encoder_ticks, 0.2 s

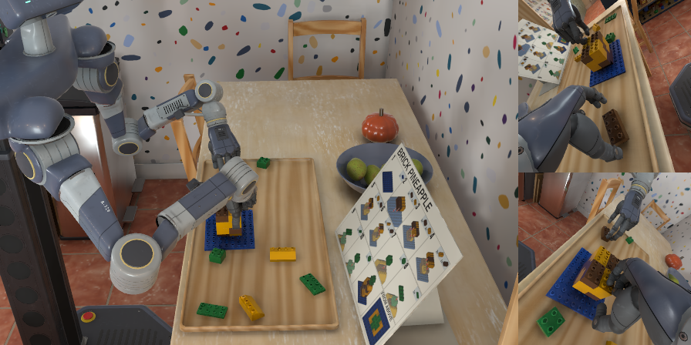R joints 41 64 -83 91 92 -69 -49, 444 -52 821, 1 3 -100, -3 100 3, 20, tips 16 22 106, 18 69 103, 6 43 74, -10 41 65, -21 39 60. L joints 71 28 -62 106 62 -99 -56, 393 215 790, 0 0 -100, -37 93 0, 83, tips 15 2 124, 24 -96 125, 6 -96 125, -10 -40 66, -21 -39 60. Torso joints 494. Base. Camera 512 -1270 1734, 0 84 -54, 100 -1 -2
2509,2780,1102,3079,3094,1262,1493,20,16,22,106,18,69,103,6,43,74,-10,41,65,-21,39,60,2858,2367,1342,3251,2754,924,1407,83,15,2,124,24,-96,125,6,-96,125,-10,-40,66,-21,-39,60,494,0,0,2048

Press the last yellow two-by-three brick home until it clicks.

2501,2799,1112,3084,3096,1239,1512,22,16,22,106,16,74,110,6,43,73,-10,41,65,-21,39,60,2856,2370,1344,3252,2756,923,1410,83,15,2,124,24,-96,125,6,-96,125,-10,-40,66,-21,-39,60,493,0,0,2048
